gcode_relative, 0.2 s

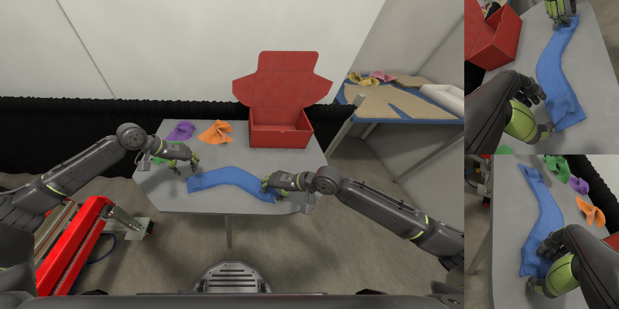R 391 -157 805, 5 8 -100, 55 83 9, 39, tips 15 20 125, 21 74 125, 4 74 125, -12 75 122, -28 77 109. L 452 176 879, 0 0 -100, -37 93 0, 40, tips 15 -19 124, 21 -75 125, 4 -74 125, -13 -75 122, -28 -77 109. Base. Head 0 48. Camera 101 0 1361, 67 0 -74, 0 -100 0

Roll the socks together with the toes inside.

T1 G91 G1 X0.2 Y0.1 Z-1.5
T2 G91 G1 X0.0 Y0.0 Z0.0 A0.0 B0.0 C0.0 S40.2
